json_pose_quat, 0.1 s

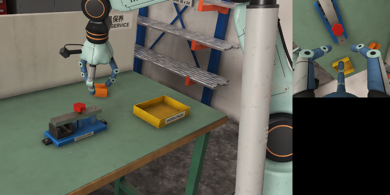R 431 234 165, 18 -13 -98, 65 -73 21, 56, tips 0 -36 146, 31 18 147, -31 18 147. Base. Camera -306 719 536, 66 -63 -42, -65 -75 11
{"arm": {"position": [0.431, 0.234, 0.165], "rotation": [0.092, 0.929, 0.354, 0.060], "gripper": 0.056, "thumb": [0.000, -0.036, 0.146], "index": [0.031, 0.018, 0.147], "middle": [-0.031, 0.018, 0.147]}, "base": [0.000, 0.000, 0.000]}

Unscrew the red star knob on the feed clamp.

{"arm": {"position": [0.438, 0.246, 0.159], "rotation": [0.055, 0.981, 0.181, 0.051]}}
